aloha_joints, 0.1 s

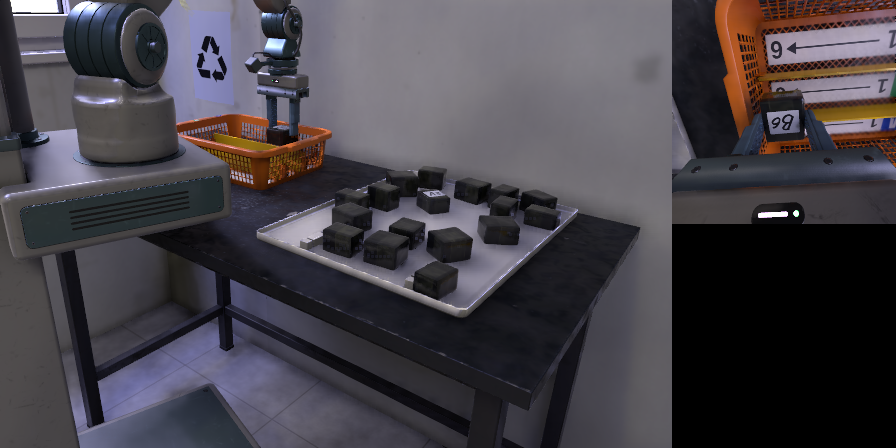R joints -35 32 -9 118 9 31 -1, 449 201 110, 0 -1 -100, -35 93 -1, 49. Torso joints 522. Base. Camera -158 -853 379, 54 75 -38, 82 -58 3
[-0.606, 0.553, -0.156, 2.066, 0.151, 0.541, -0.020, 0.45, 0.522, 0.000, 0.000, 0.000]

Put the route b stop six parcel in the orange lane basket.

[-0.593, 0.581, -0.143, 2.075, 0.164, 0.497, -0.030, 0.41, 0.522, 0.000, 0.000, 0.000]
